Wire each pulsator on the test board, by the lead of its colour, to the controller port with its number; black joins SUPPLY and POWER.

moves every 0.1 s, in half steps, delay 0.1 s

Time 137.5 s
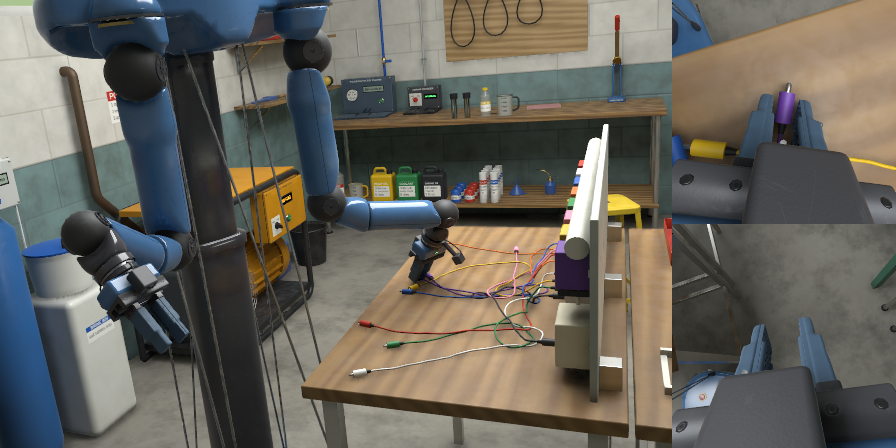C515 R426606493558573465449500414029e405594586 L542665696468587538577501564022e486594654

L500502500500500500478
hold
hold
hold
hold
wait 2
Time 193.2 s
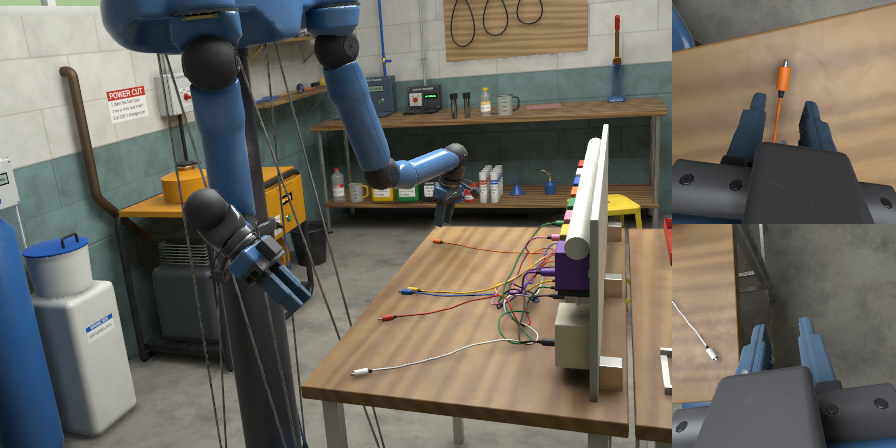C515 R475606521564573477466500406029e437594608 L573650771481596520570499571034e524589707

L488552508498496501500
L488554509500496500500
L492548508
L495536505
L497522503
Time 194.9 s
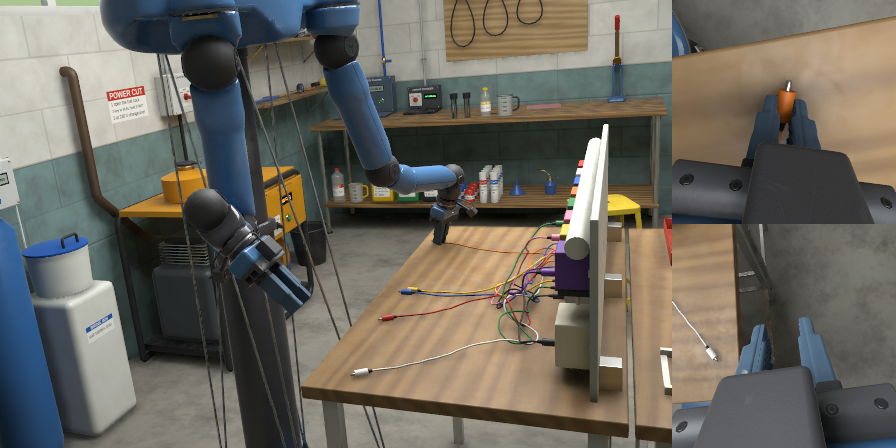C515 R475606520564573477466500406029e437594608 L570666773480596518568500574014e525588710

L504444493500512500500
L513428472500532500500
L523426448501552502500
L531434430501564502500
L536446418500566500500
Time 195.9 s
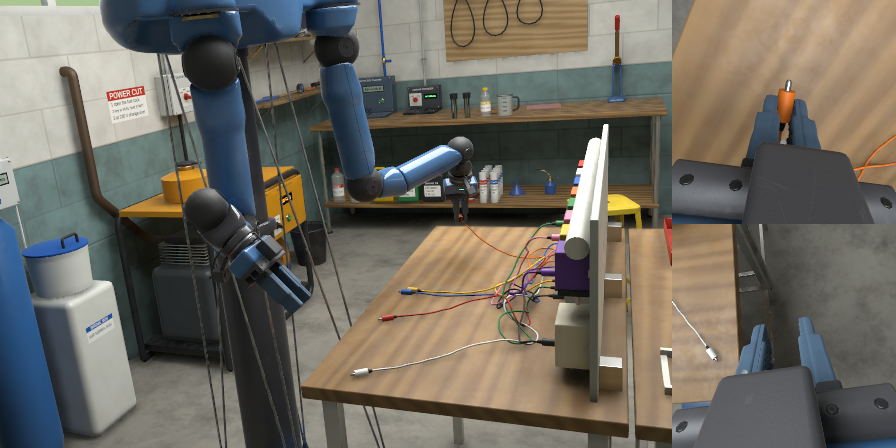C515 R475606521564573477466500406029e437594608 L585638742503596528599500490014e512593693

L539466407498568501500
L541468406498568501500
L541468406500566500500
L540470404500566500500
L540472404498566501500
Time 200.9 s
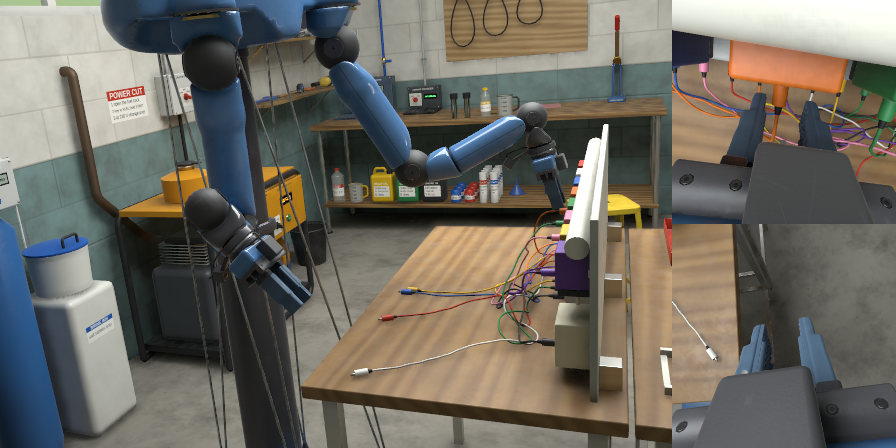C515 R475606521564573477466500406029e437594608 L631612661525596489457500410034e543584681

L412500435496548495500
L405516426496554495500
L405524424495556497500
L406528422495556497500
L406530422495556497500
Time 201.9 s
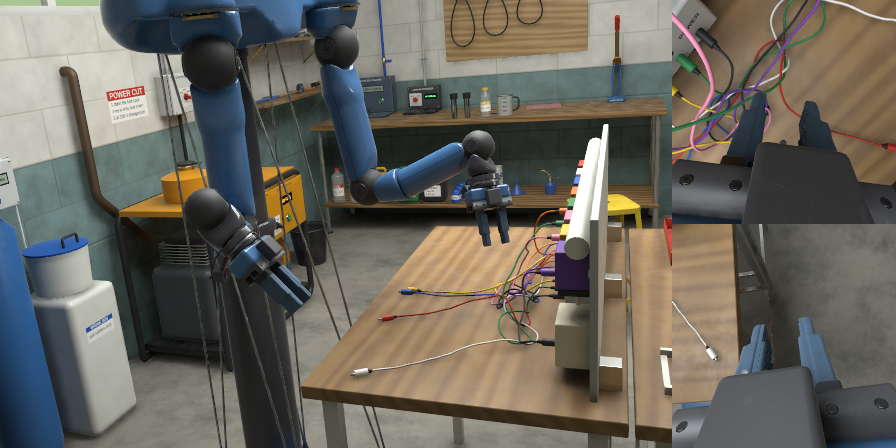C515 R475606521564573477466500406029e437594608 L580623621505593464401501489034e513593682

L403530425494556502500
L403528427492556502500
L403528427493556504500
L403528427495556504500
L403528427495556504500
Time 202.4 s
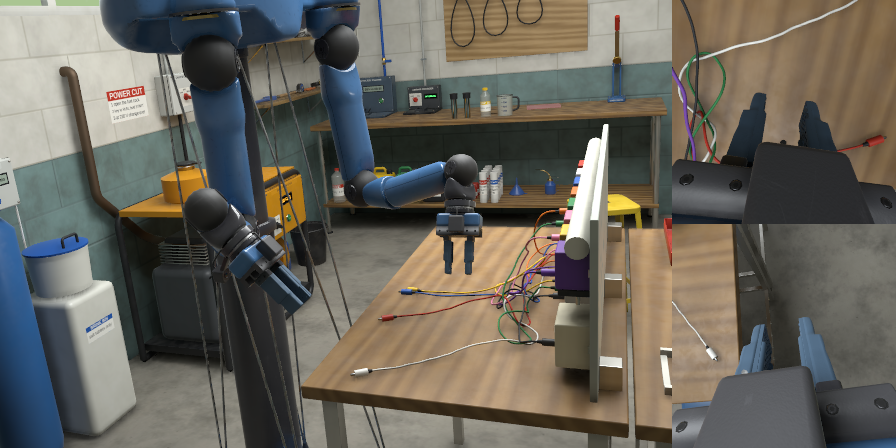C515 R475606521564573477466500406029e437594608 L553631601483591462409500541034e510593681

L402528429495556504500
L402528429495556505500
L404528429495556505500
L405528431495556505500
L406532434497554505500
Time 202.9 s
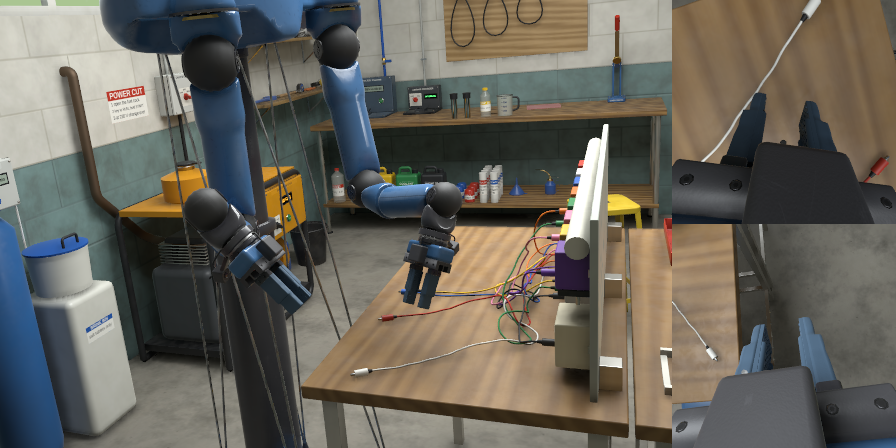C515 R475606521564573477466500406029e437594608 L527639581462589473443500582034e512591670

L411536439497550505500
L422536449497544505500
L445536467499530504500
L469532484501514502500
L486518493
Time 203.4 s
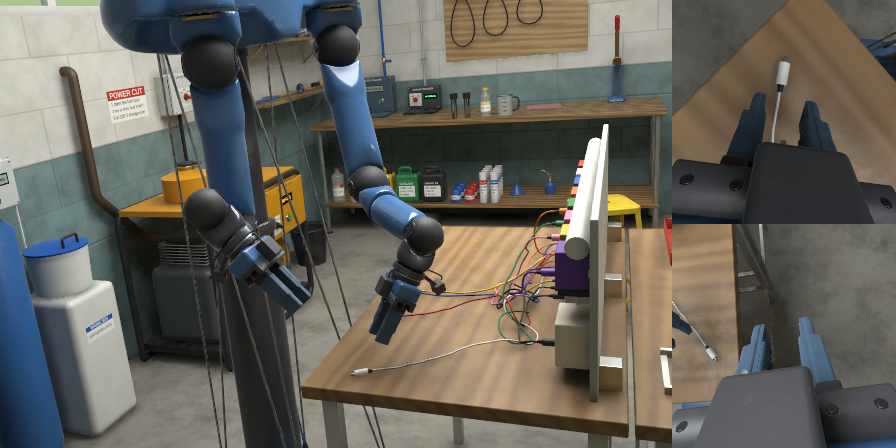C515 R475606520564573477466500406029e437594608 L507649569451587489478500598034e513585652

hold
hold
hold
L500500500
hold
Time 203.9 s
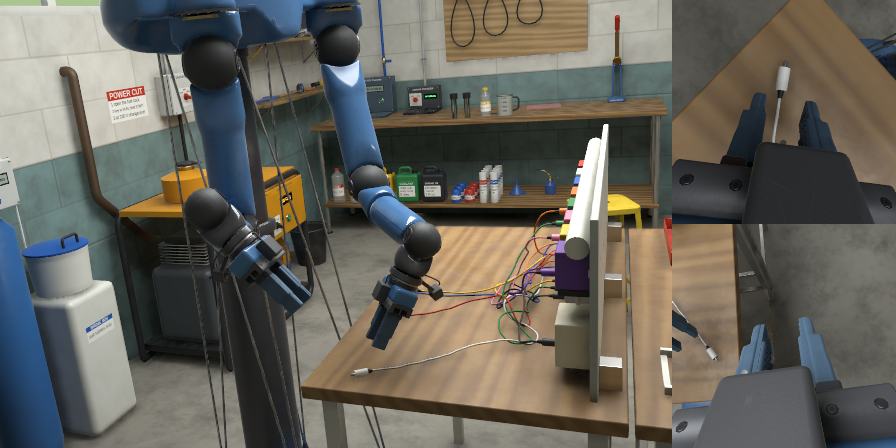C515 R475606521564573477466500406029e437594608 L506650568451587489479500598034e513585650

hold
L499500498
hold
hold
hold
L489516499
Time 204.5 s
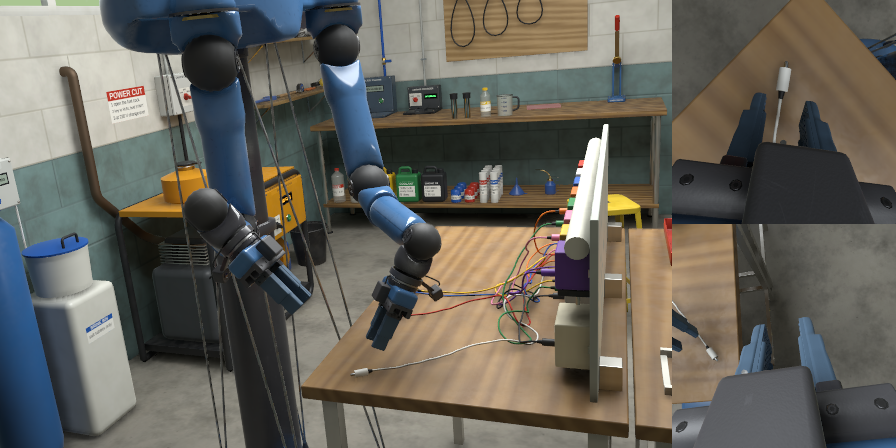C515 R475606521564573477466500406029e437594608 L505650568451587489478500598034e513585650

L480536495
L474546495498498501500
L473548493
L478544496
L484532496
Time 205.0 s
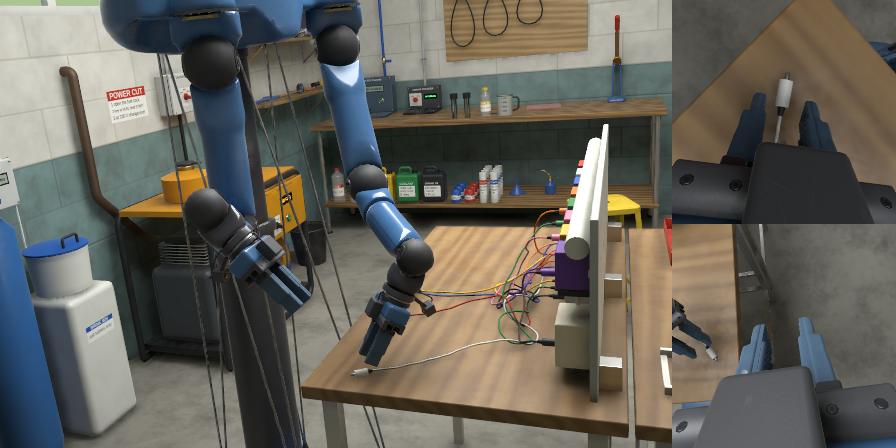C515 R475606520564573477466500406029e437594608 L500660567451586488478500597034e512583647

L491520498
L496512499
hold
hold
L500502500500500500466
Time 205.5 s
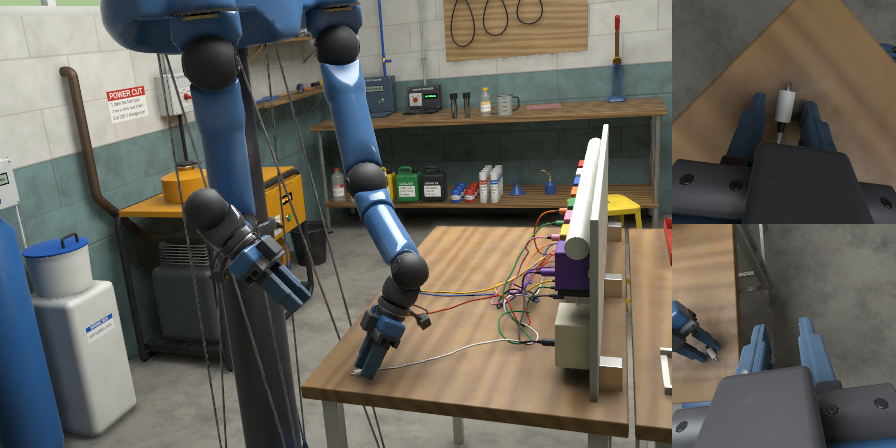C515 R475606521564573477466500406029e437594608 L498665566451586488478500597034e511582644

hold
hold
L500502500499500498500
L499502498
hold
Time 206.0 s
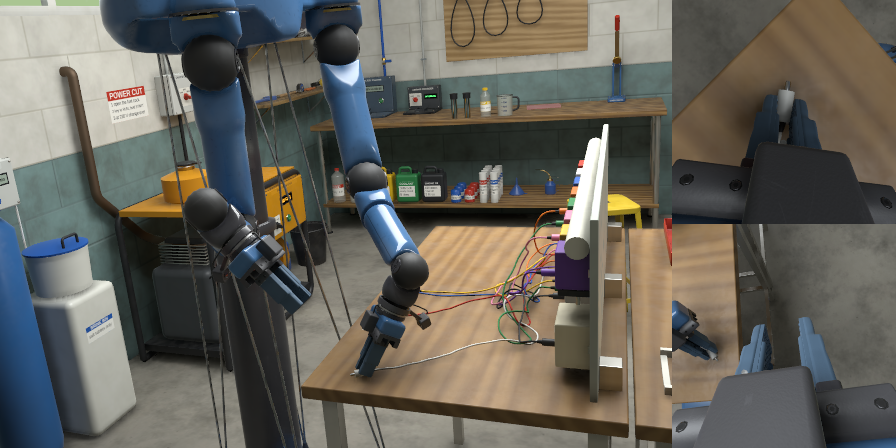C515 R475606521564573477466500406029e437594608 L498665566451586489478500597014e511582644

hold
hold
L500474500
L506448507
L524436529
L543434553
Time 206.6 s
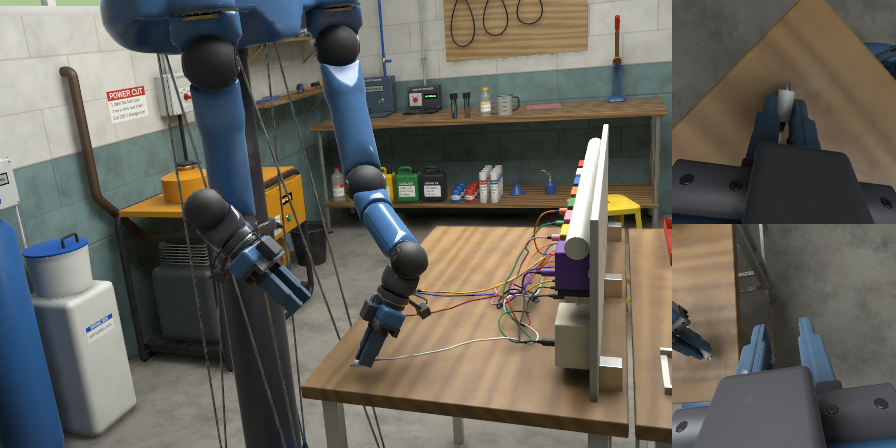C515 R475606520564573477466500406029e437594608 L499658567452587488478501597014e511584648

L559446571
L570462581
L572472584
L575478585
L575480585
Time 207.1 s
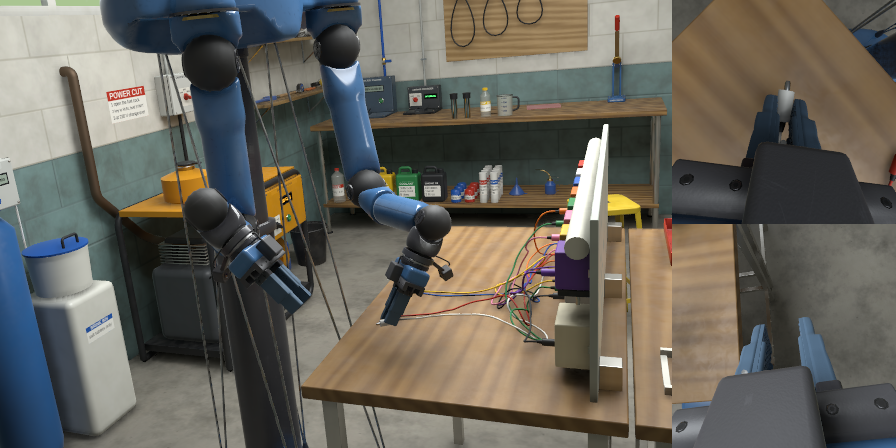C515 R475606521564573477466500406029e437594608 L516646587451587488477501597014e512590665

L573482586502498499500
L573482586502488499500
L574480583500476500500
L576480581500464500500
L576480581502454501500
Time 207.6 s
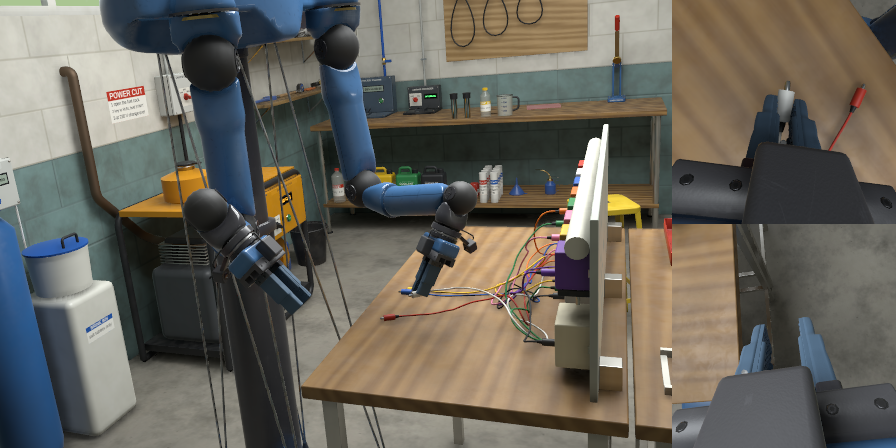C515 R475606520564573477466500406029e437594608 L536640610453586481465501594014e510593678

L578482580502448501500
L578482580502446499500
L578480580502446499500
L578480580502446499500
L578482582502446499500
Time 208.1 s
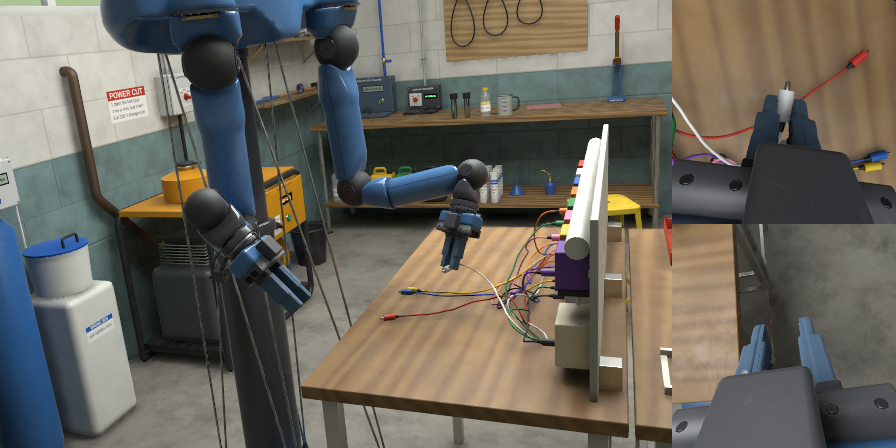C515 R475606521564573477466500406029e437594608 L557635632467586462425500566014e505594687

L580482582500446500500
L582480581500446500500
L583480583502446499500
L581480586502446499500
L581480586502446499500
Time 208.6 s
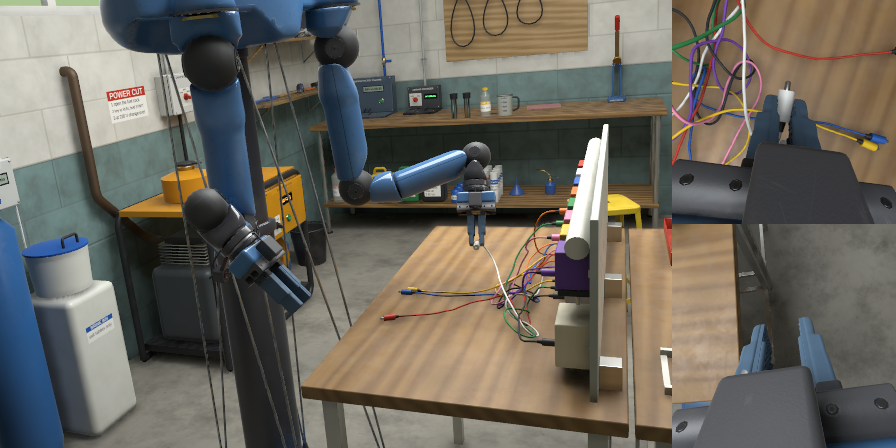C515 R475606521564573477466500406029e437594608 L579630654489586451402500521014e506594688

L581480586502446499500
L581480586502446499500
L582480588502446499500
L580480588502446499500
L579480586500446500500
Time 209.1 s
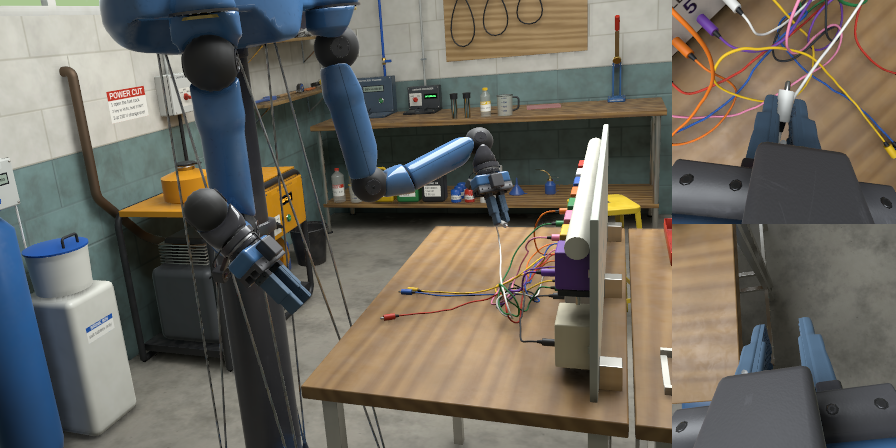C515 R475606521564573477466500406029e437594608 L601624677514587452404500471014e515593691

L579480586500446500500
L580480588502448499500
L578480589502448499500
L579480586502446499500
L583482583501446498500
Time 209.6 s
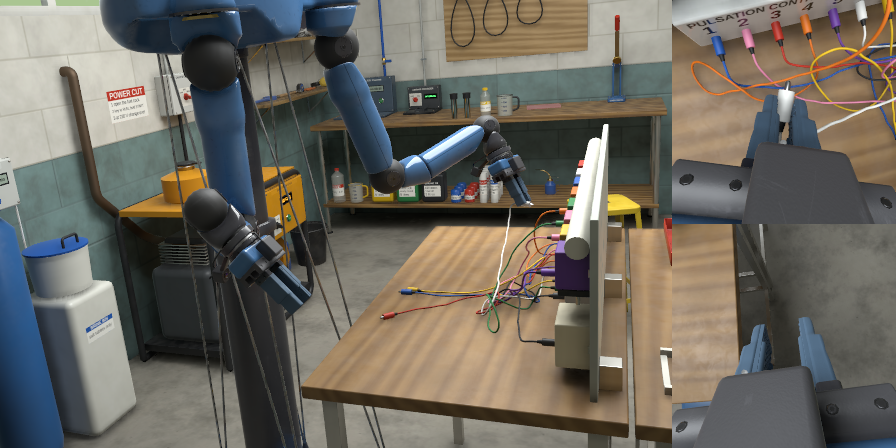C515 R475606521564573477466500406029e437594608 L622619702535587465430499428014e527590697

L586486572501450498500
L586490556502456499500
L571498524502472499500
L551504498500488500500
L527504491
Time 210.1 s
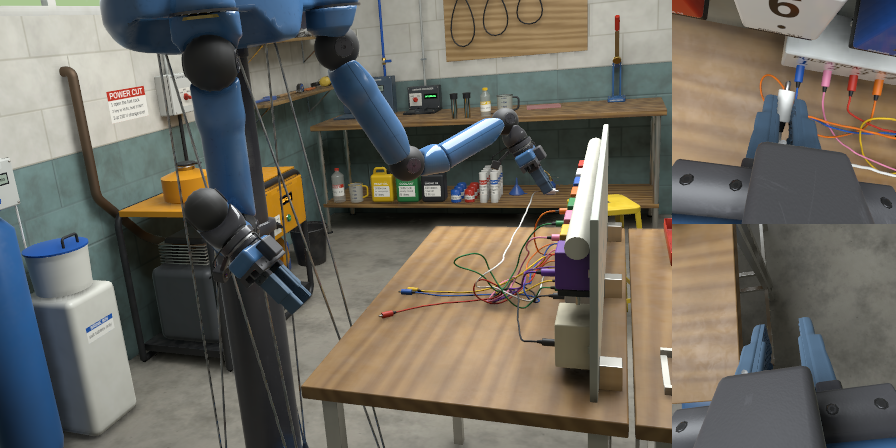C515 R475606521564573477466500406029e437594608 L644617716546587481462500408014e542584702

L507500496
hold
hold
hold
hold
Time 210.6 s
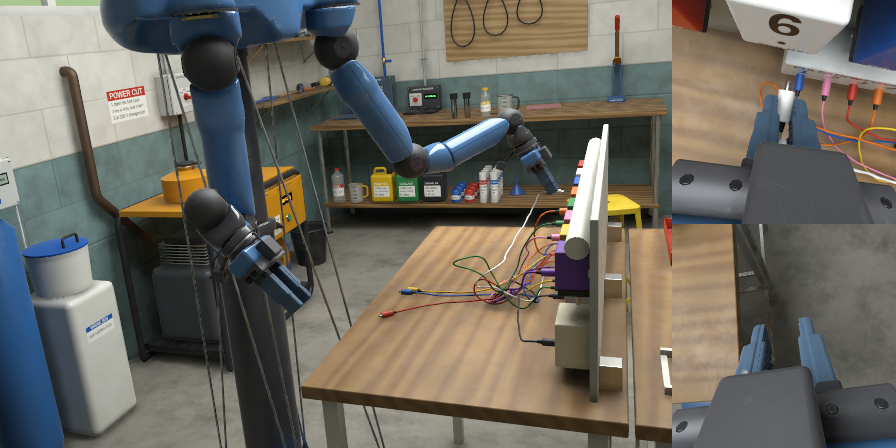C515 R475606521564573477466500406029e437594608 L646617715546587481462500407014e544582702

hold
hold
L502498499
L516496504499500498500
L531494508
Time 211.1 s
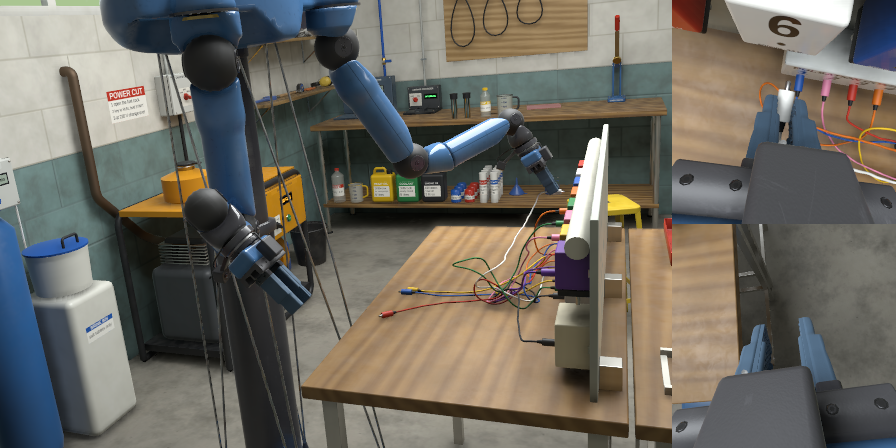C515 R475606520564573477466500406029e437594608 L646617715546587481462500408014e544582702

L534496503499500498500
L529500494
L522500490
L516498491
L519496493
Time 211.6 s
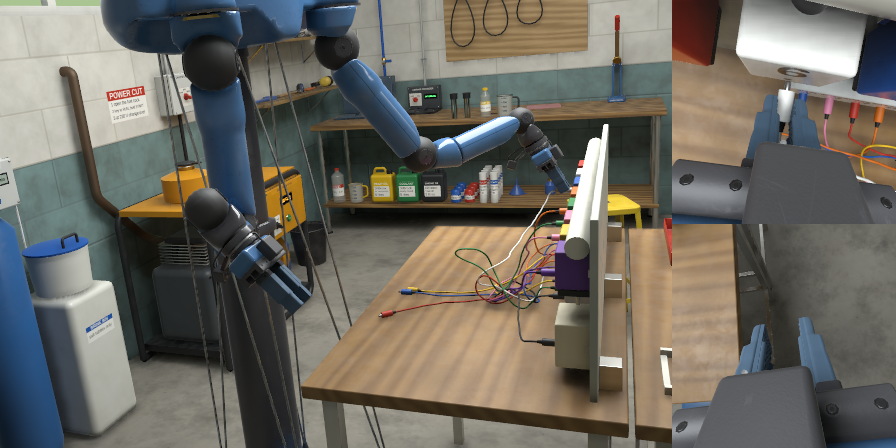C515 R475606521564573477466500406029e437594608 L654617714547586481462500408014e550579703

L522496490
L528496488
L534496487
L532496487
hold
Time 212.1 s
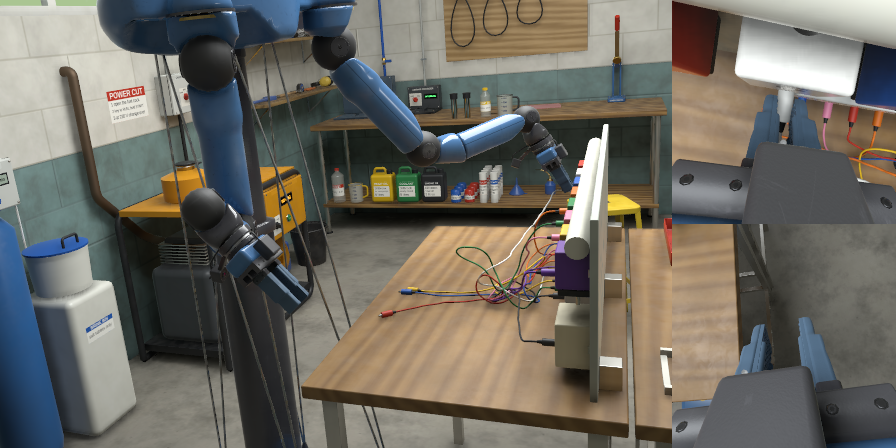C515 R474606521564573477466500406029e437594608 L656617714545587481462499407014e554576703

L509498495
L498498501
L498498501
hold
hold
